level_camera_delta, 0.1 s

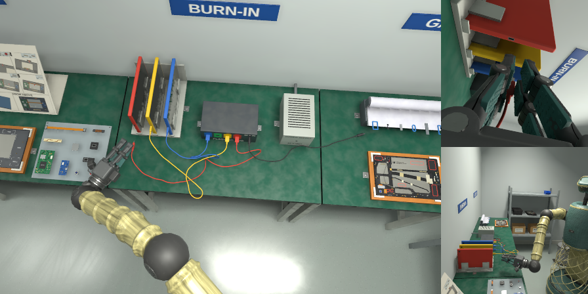R -350 1195 437, 55 0 83, 1 -100 -1, 11. Base. Camera 1306, 0 94 34, 100 0 0

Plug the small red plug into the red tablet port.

R489513513499497498495 B500500500
